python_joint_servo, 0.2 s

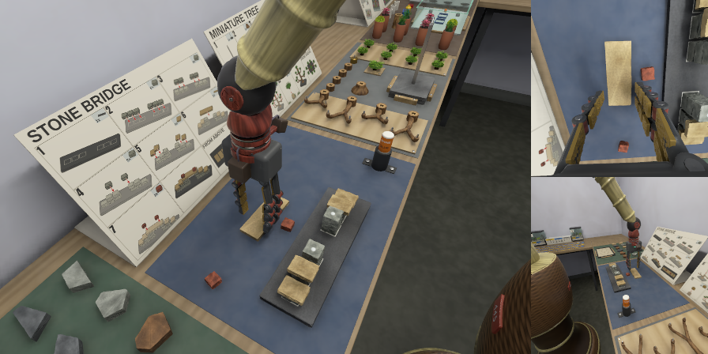R joints -3 29 36 79 0 34 -85, 638 30 47, 0 0 -100, -100 5 0, 55. Torso joints 265. Base. Camera 397 365 545, 39 -60 -70, -86 -51 -4
arm.servo_j([-0.047, 0.513, 0.634, 1.385, 0.004, 0.600, -1.479])
arm.gripper.move(0.055)
torso.move(0.265)
base.move(0.000, 0.000, 0.000)

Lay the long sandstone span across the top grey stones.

arm.servo_j([-0.047, 0.514, 0.636, 1.386, 0.004, 0.596, -1.478])
arm.gripper.move(0.053)
